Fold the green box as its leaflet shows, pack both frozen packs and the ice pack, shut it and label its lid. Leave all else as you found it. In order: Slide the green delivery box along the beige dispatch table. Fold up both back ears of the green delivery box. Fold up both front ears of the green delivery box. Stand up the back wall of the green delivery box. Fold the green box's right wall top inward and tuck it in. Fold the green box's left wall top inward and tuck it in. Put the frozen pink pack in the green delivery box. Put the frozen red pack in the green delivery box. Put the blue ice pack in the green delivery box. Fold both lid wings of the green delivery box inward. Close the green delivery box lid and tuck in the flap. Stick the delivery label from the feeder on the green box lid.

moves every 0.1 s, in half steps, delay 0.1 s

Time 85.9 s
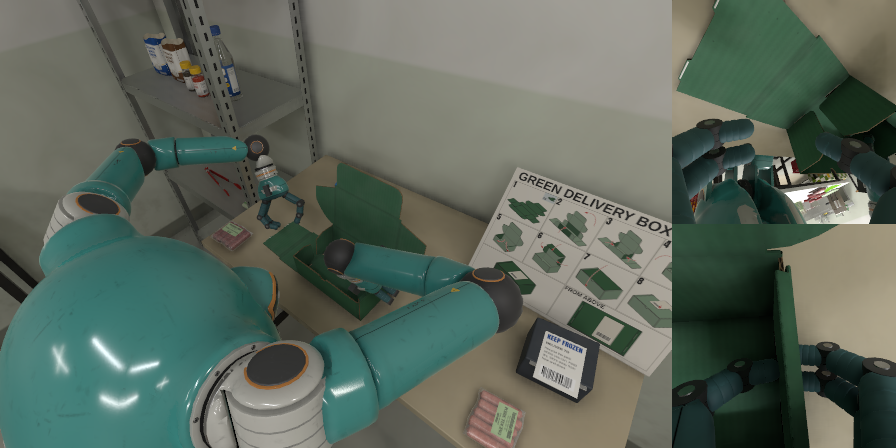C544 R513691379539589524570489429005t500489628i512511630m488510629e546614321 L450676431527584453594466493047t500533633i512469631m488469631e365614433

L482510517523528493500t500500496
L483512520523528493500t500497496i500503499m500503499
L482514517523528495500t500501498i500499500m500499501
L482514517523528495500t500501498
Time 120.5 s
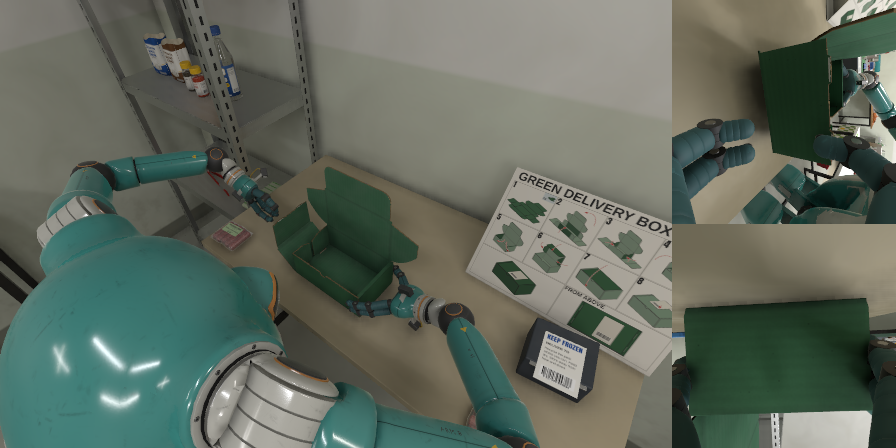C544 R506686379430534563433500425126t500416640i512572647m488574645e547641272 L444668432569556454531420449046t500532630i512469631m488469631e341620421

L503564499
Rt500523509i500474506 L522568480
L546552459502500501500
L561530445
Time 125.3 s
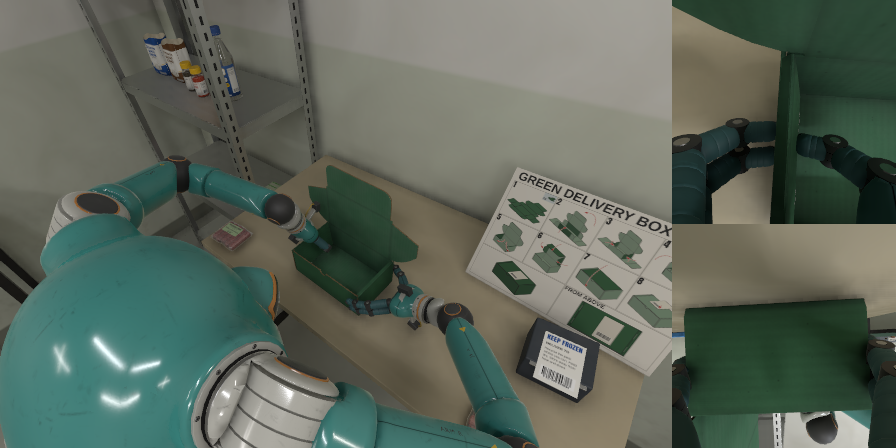C544 R506686380431534564432500426126t500415639i512571647m488573645e547641272 L473688421529590532574500433011t500517630i512488629m488488629e387627432

Lt500484490i500510496m500510496
Rt500524509m500489504
Lt500483488i500511495m500511495
L502500501
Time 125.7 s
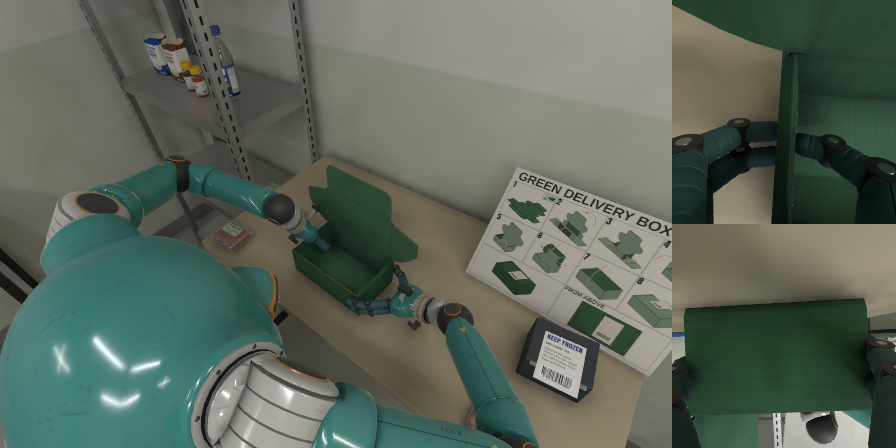C544 R506686380431534564432500426126t500415639i512571647m488573645e547641272 L473688421529590532574500433009t500515630i512489629m488489629e387627432

hold
hold
R500500500501490498500t500518508i500481505m500492503 L500500500497500501500t500482486i500512494m500512494
R500500500501482498500t500506503i500494502m500497501
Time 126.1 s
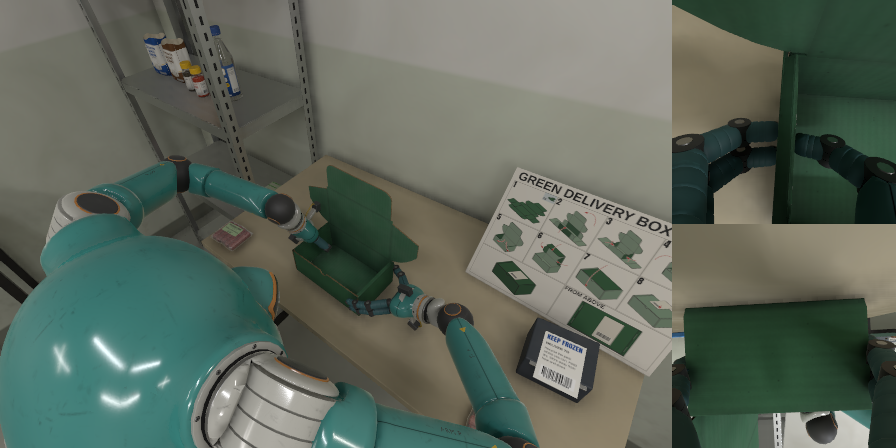C544 R506686380431534564432500426126t500415639i512571647m488573645e547641272 L473688421529590532574500433009t500515630i512489629m488489629e387627432

R501500498t500499500i500501500m500501500 L502500501497500503500t500481485i500513494m500513494
R499500496498492499500t500498500i500502500m500503500 L503500499495500503500t500480485
R502498494497496497500t500498499i500503499m500505499 L503500499495500503500t500480484m500514493
R506496494496498492500t500498499i500504498m500505499
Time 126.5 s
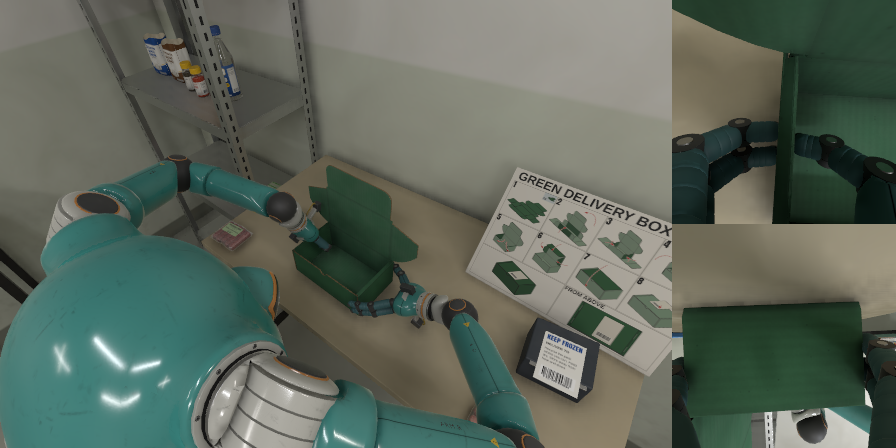C544 R507686379426535558438500422126t500411638i512573647m488574645e547641274 L473688421527591530574500433007t500514630i512490629m488489630e388626432

R515492488491498489500t500496496i500512493m500511494 L501500498497500501500t500480483i500514493m500515492
R523490482487500483500t500494494i500515490m500514491 L500502500
R528492480484500480500t500497497m500511492 L500502500
R528496480482500479500t500500499i500507495m500506495
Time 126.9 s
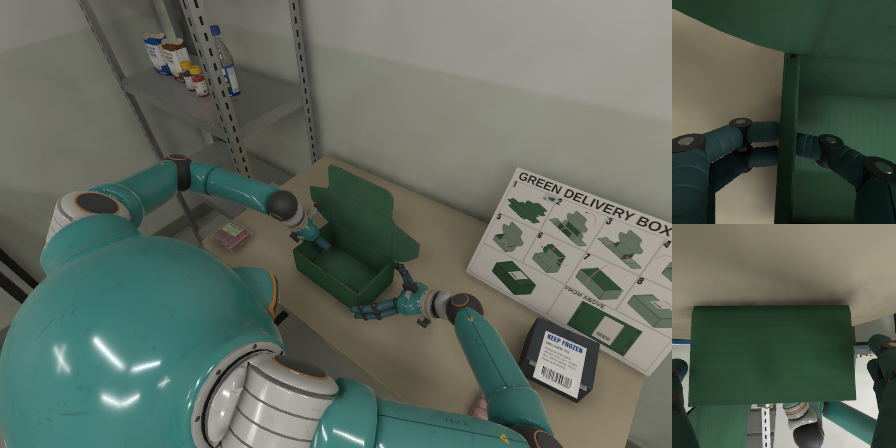C544 R510685376429544555438500421126t500408634i512583641m488585641e551634273 L473688421527592529574500433006t500514630i512490629m488490630e388626432

R519498487488500485500t500502501m500502498 Lt500482485i500511495m500512494
Lt500485488i500509497m500509496
Rt500501501 Lt500484487
hold
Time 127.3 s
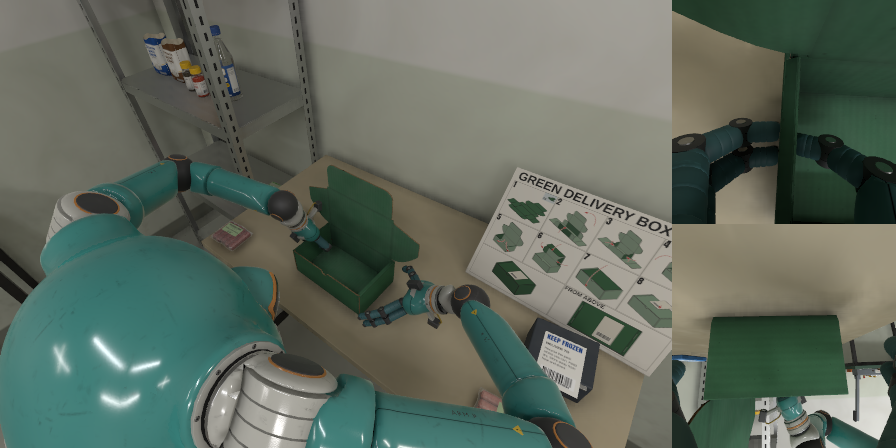C544 R514685373435556551438500421126t500408634i512590637m488591636e554627273 L473688421526592529574500433006t500514630i512490629m488490630e388626432

hold
hold
R502498501
hold
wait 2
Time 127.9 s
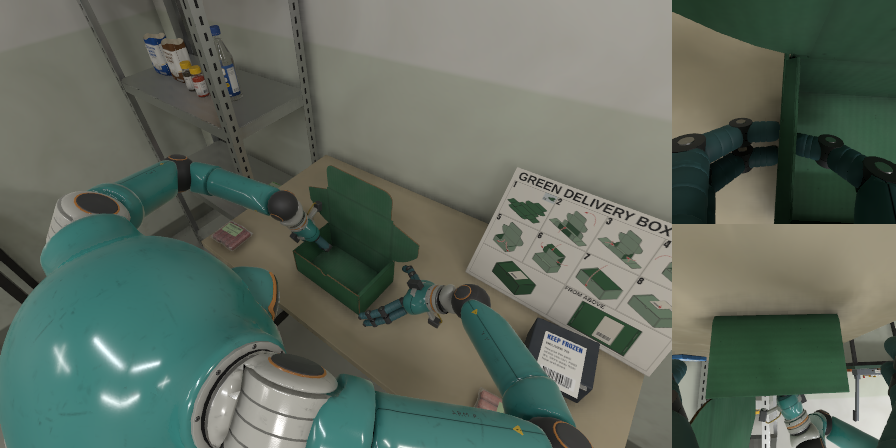C544 R514684373435556551439500421126t500408634i512590636m488591636e554626273 L473688421526592529574500433006t500514630i512490629m488490630e388626432

R479496476502506501500t500507505i500491506m500491506
R457490454503512503500t500511508i500488508m500487508
R448482448503518510500t500510508i500488508m500488508 Lt500483486m500510495
R448472459502520513500t500511507i500488506m500489507 Lt500482484i500511495m500512493
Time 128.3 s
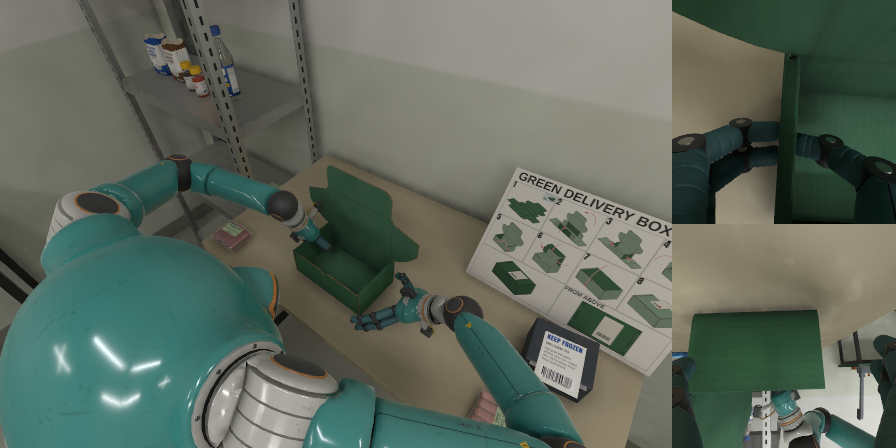C544 R508683367437554556434500425126t500416640i512582642m488582642e554624267 L473688421526592529574500433006t500514630i512490629m488490630e388626432

R452464473502524518500t500512504i500488503m500490504 Lt500484487i500509497m500510495
R455458483501526522500t500512502i500488501m500488502
R457454490500524523500t500507501i500487501m500488501 Li500508497
R456454498500524523500i500488500m500489500 Lt500483485i500510496m500511494
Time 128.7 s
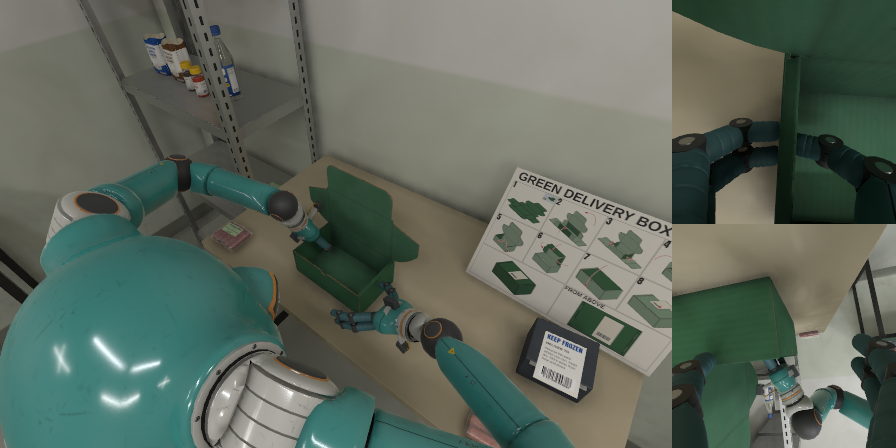C544 R498674362442545568422491439120t500430645i512566646m488568647e553619257 L473688421526592529574500433006t500513630i512490629m488490630e388626432

R451458509500522523500t500502500i500488500m500489500 Lt500481483i500511495m500512493
R447464520500520525500t500509500i500489500m500489500 Lt500481484m500512494
R443474531498514525500t500510500i500489500m500489500 Lt500485487i500508497m500509496
R442486541496508524500t500510500i500495500m500490500
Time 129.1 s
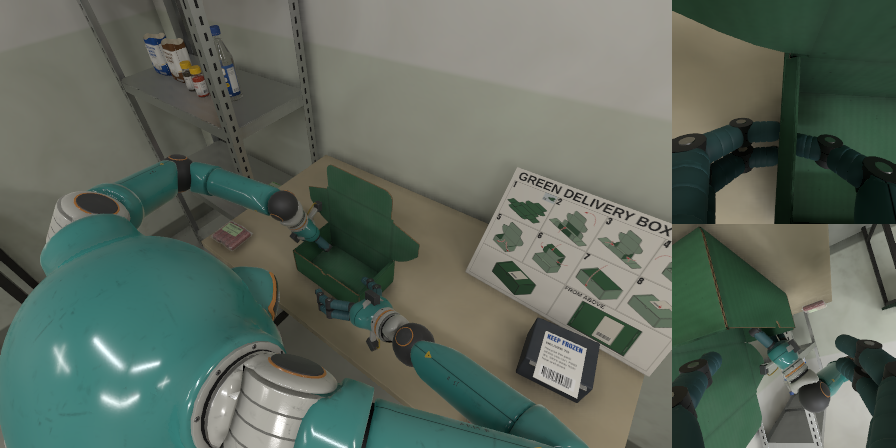C544 R488665365446535576416475452100t500437646i512552647m488554647e555614260 L473688421526592529574500433005t500513630i512491629m488490629e388626432

R442494546497504522500t500509500i500496500m500496500
R442498546495504520500t500509500m500497500 Lt500484486i500509497m500510496
R444496546495502520500t500509500
R445498549497502520500i500492500m500492500 Lt500482484i500510496m500511494
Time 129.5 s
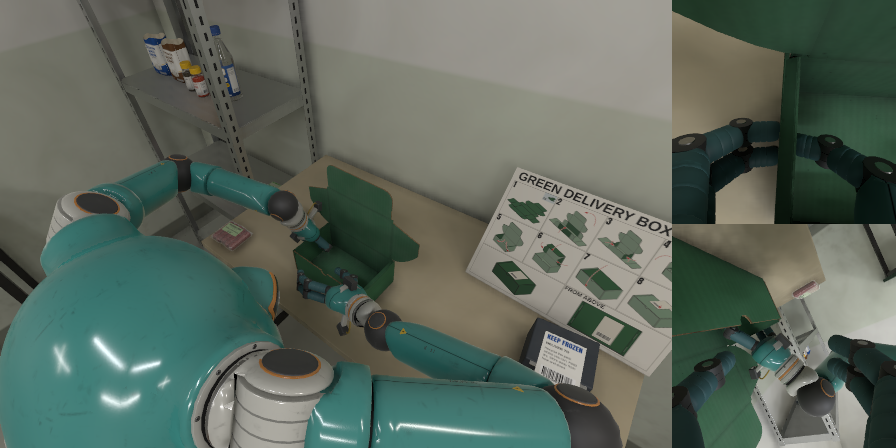C544 R475664374444529577419461456082t500448646i512547647m488547647e557616278 L473688421526592529574500433006t500513630i512490629m488490630e388626432

R448498548498502518500t500500499i500499500m500499500 Lt500485487i500508497m500509496
R451500545497502516500t500504500i500496500m500496500 Lt500484486i500509497m500510496
R456500542497502514500t500501500i500503500m500503500 Li500508497m500509496
R459502541498504512500e479526556
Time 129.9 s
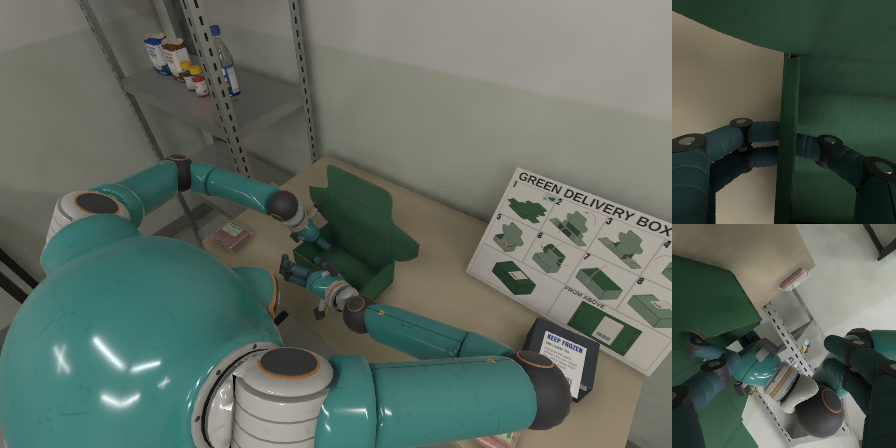C544 R464663385441523577425449458074t500453646i512543647m488543647e554624293 L473688421526592529574500433005t500513630i512491629m488490629e388626432

R461504540499504508500e478522554 Lt500485487
R464504538500502506500e477522549 Lt500484486i500509497m500510496
R466504537500502506500e477522543 Lt500482484i500510496m500511495
R468504538500502506500e475522542
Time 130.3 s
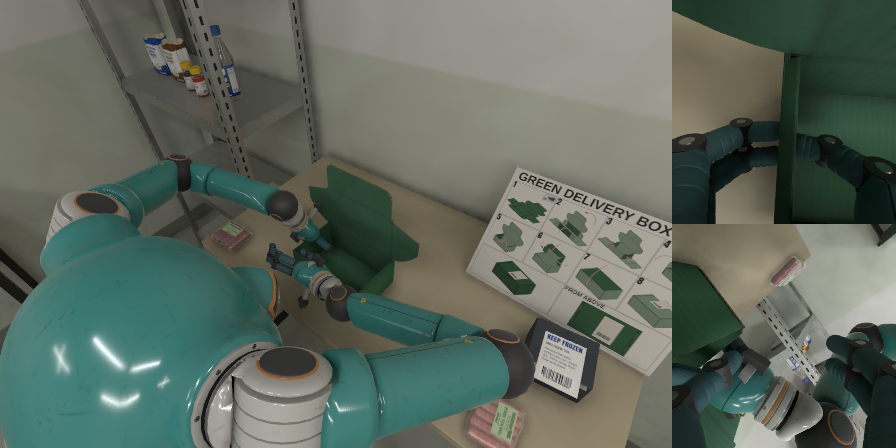C544 R455664393441520579427444460076t500453646i512546647m488546647e549630304 L473689421526592529574500433005t500513630i512491629m488490630e388626432

R468504538501502504500e474520540 Lt500484486i500509497m500510496
R469504536501502504500e473518535 Lt500485487i500508497m500509496
R480502521e482510521 Lt500484486i500509497m500510496
R494502506e496504507 Lt500482484i500510495m500511494
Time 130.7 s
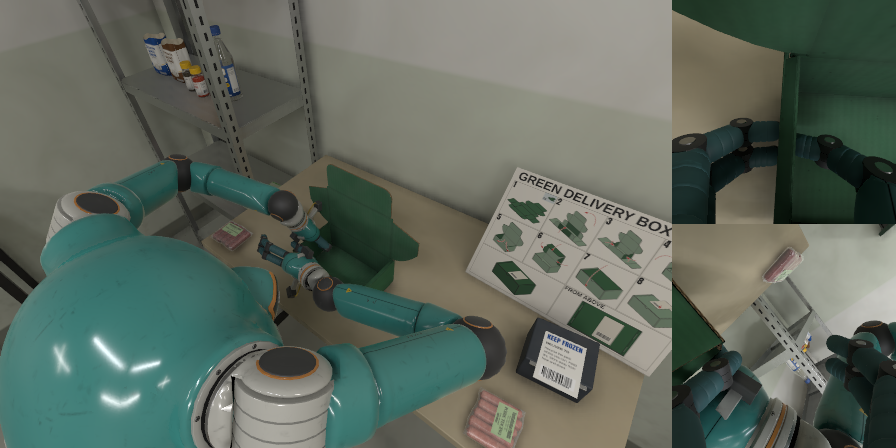C544 R448664401442517579429442460076t500453646i512546647m488546647e543635313 L473688421526592529574500433005t500513630i512491629m488490630e388626432

Lt500484486i500509497m500510496
Lt500485487i500508497m500509496
L500498500500500500500t500486488i500507498m500508497
R503504503 L500500500501498503500t500488489i500505498m500506498
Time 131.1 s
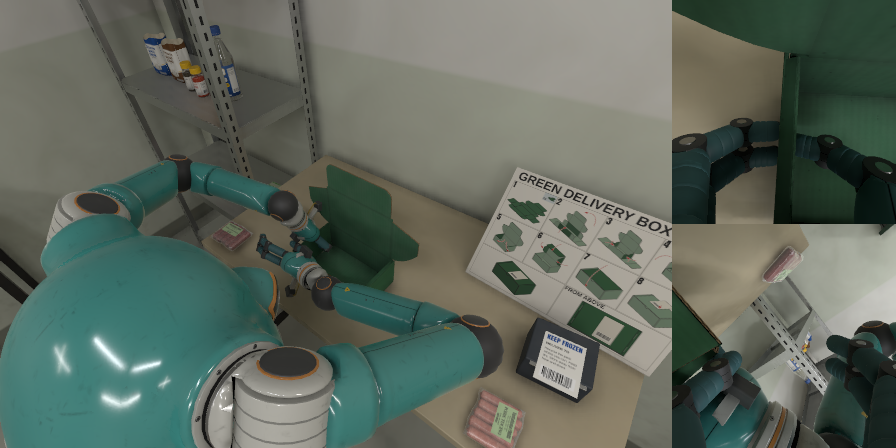C544 R448665401442517579429442461076t500453646i512546647m488546647e542635314 L473688421526592529574500433005t500513629i512491629m488490629e388626432

R504506506 L500502500504496506500t500489490i500504499m500505499
R503506503 Lt500490491
R502502501 Li500503500m500504499
Lt500491492
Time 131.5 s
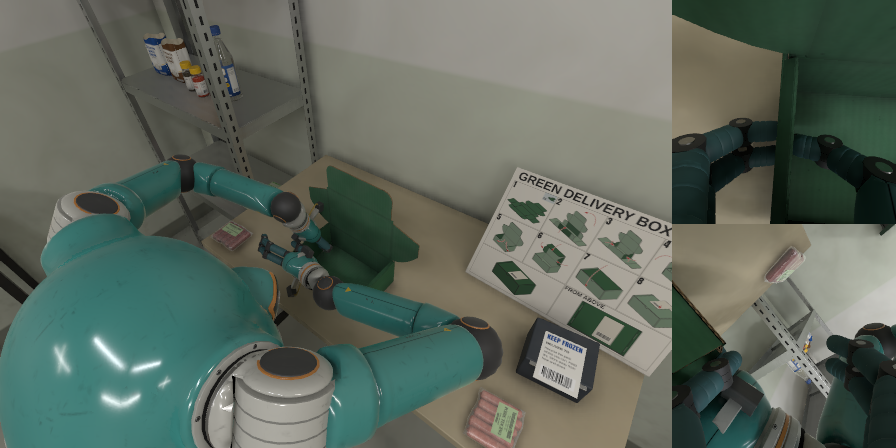C544 R449666402442517579429442461076t500453646i512546647m488546647e542636313 L473689421523592531575503434005t500513629i512490630m488490630e390627432

Lt500491493
Lm500504499
Lt500492494
R501504503
R503508503
R503512503
R501514503
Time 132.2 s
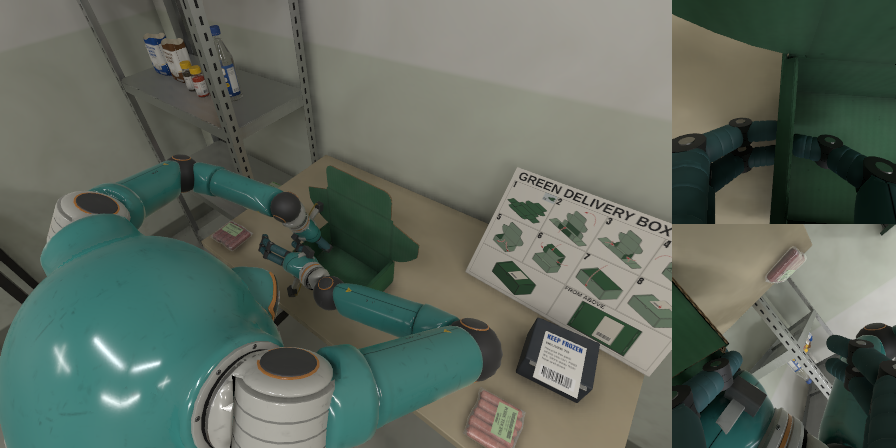C544 R449666402442517580429442460075t500454646i512546647m488546647e542637313 L473689421523592531575503434006t500513629i512490630m488490630e390627432

R499518502
R500520500t500495500
Rt500492500
R499518497t500490500 Li500505498m500505498
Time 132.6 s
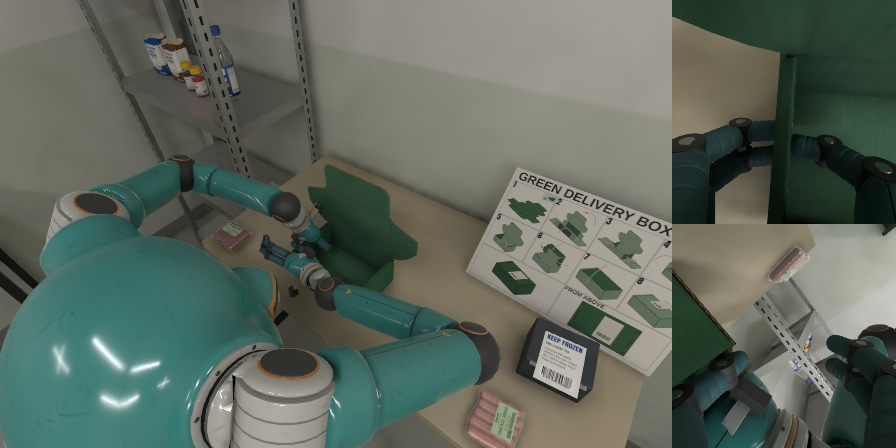C544 R450667403442516580428443460070t500459646i512546647m488546647e541638312 L473689421523592531575503434005t500512628i512490631m488490630e390626432

Rt500489500 Lt500492494i500506497m500506497
Rt500487500
Rt500486499 Lt500491494i500507497m500507497
Rt500485499
Rt500484499 Lt500493496i500505499m500505499
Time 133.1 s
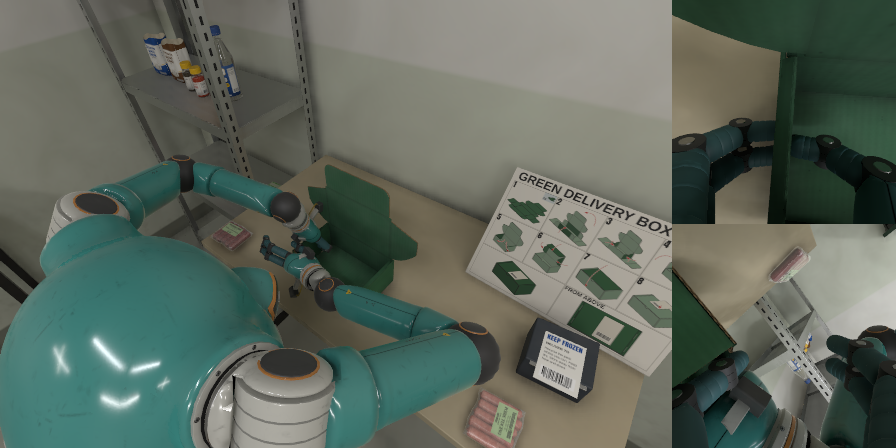C544 R450667403442516580428444459070t500459646i512546647m488546647e541638312 L473689421523592531575503434004t500511628i512490630m488490630e390627432

R500518500t500483499 L502502501502500501500t500494496m500504499
Rt500483499 Lt500495497i500504499
Rt500482499 L500502500501498503500i500503499m500503500
Rt500482499 Lt500496498
